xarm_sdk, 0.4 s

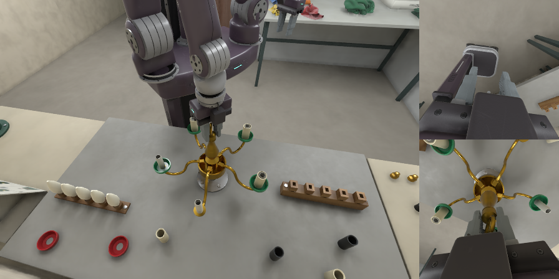R 311 -172 261, 0 0 -100, -14 -99 0, 27. L 73 411 330, 0 0 -100, 100 -5 0, 42. Base. Camera 612 -390 670, -53 37 -76, 60 80 -3
right.set_servo_cartesian([311.3, -172.0, 260.5, 179.8, 0.3, -8.0])
right.set_gripper_position(246)
left.set_servo_cartesian([72.6, 411.4, 329.9, -179.8, 0.2, 86.9])
left.set_gripper_position(382)
base.move(0.0, 0.0, 0.0)

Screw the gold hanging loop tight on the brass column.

right.set_servo_cartesian([310.1, -171.2, 260.0, 179.8, 0.1, -59.7])
right.set_gripper_position(192)
left.set_servo_cartesian([72.5, 411.6, 329.8, -179.9, 0.2, 86.9])
